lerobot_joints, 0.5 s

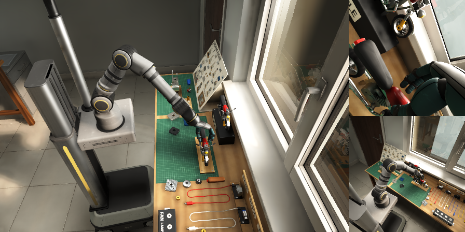R joints 7 28 -22 110 58 6 -78, 506 -224 124, -4 -31 -95, 99 -12 0, 32, tips 12 17 105, 20 61 106, 5 61 106. Torso joints 527. Base. Camera 264 -956 998, 10 72 -68, 98 -19 -5
{"j1.pos": 6.5, "j2.pos": 27.6, "j3.pos": -21.6, "j4.pos": 110.3, "j5.pos": 58.4, "j6.pos": 5.9, "j7.pos": -78.1, "grip.pos": 39, "thumb_x.pos": 12.4, "thumb_y.pos": 17.1, "thumb_z.pos": 104.8, "index_x.pos": 19.8, "index_y.pos": 61.2, "index_z.pos": 105.8, "middle_x.pos": 4.8, "middle_y.pos": 61.4, "middle_z.pos": 105.7, "t1.pos": 526.8, "forward.pos": 0.0, "left.pos": 0.0, "turn_left.pos": 0.0}

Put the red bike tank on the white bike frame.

{"j1.pos": 0.4, "j2.pos": 26.8, "j3.pos": -28.4, "j4.pos": 110.3, "j5.pos": 55.6, "j6.pos": 8.5, "j7.pos": -73.6, "grip.pos": 39, "thumb_x.pos": 12.4, "thumb_y.pos": 17.2, "thumb_z.pos": 104.8, "index_x.pos": 19.8, "index_y.pos": 61.3, "index_z.pos": 105.8, "middle_x.pos": 4.8, "middle_y.pos": 61.3, "middle_z.pos": 105.8, "t1.pos": 526.8, "forward.pos": -0.1, "left.pos": -0.1, "turn_left.pos": 0.0}
